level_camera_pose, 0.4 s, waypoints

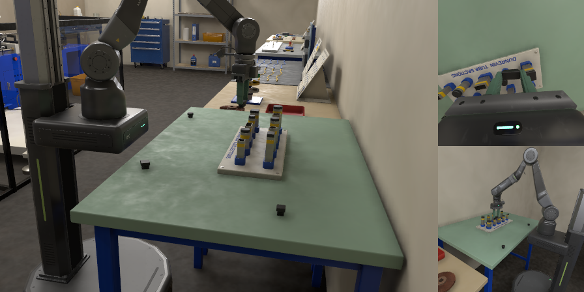R 88 292 1308, 0 100 1, 38 -1 93, 39. Base. Camera 431, 1 33 94, 100 -3 0
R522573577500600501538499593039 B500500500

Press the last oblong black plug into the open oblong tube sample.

R525575555500600500525500597000
